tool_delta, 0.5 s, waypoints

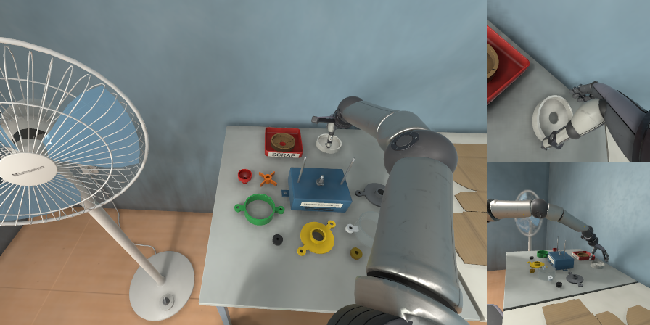R 301 538 617, -1 100 0, 27 0 96, 81, tips 13 -12 102, 18 92 103, 3 92 104, -11 92 101. Base. Head -22 48. Camera 581, 0 74 67, 100 0 0

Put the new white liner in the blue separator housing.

R500501528500499500500t500495497i500504497m500505497r500505497 B500500500 E501500
